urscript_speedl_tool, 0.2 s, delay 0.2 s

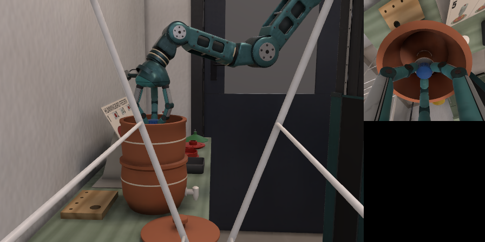R -79 168 1021, 0 100 0, 86 0 51, 29, tips 0 -24 153, 20 12 153, -19 11 153. Base. Camera 418, 0 17 99, 100 1 0

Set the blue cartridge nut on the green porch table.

speedl(in_tool([0.000, 0.002, 0.003, 0.00, 0.03, -2.07]), a=5)
rq_move(232)
set_thumb([0.000, 0.000, 0.000])
set_index([-0.006, -0.004, -0.003])
set_middle([0.000, 0.000, 0.000])
set_base([0.000, 0.000, 0.00])
